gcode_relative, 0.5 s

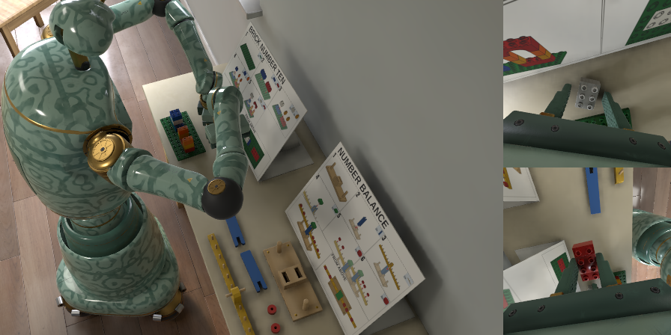R 402 -236 185, 0 0 -100, -100 5 0, 31. L 449 4 20, 1 0 -100, -54 -84 0, 55. Base. Camera 66 -1109 1374, 25 54 -80, 90 -44 -2

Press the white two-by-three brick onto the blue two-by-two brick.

T1 G91 G1 X0.0 Y0.0 Z0.0 A0.0 B0.0 C0.0 S0.0
T2 G91 G1 X0.6 Y0.1 Z0.1 A0.0 B0.0 C0.0 S0.0
